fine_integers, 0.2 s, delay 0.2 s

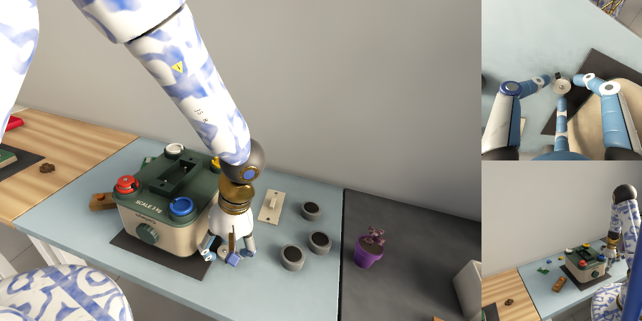R 411 -87 26, -1 12 -99, -6 99 12, 43, tips 0 -29 147, 25 15 147, -25 15 147. Base. Camera 133 -267 495, 72 39 -57, 51 -86 5
41141,-8710,2607,1025,-31309,-1861,4275,0,-2942,14697,2536,1477,14690,-2533,1484,14673,0,0,0

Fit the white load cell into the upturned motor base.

41147,-8702,2062,1033,-31326,-1860,2713,0,-2009,14698,1819,1046,14695,-1815,1053,14678,2,2,0
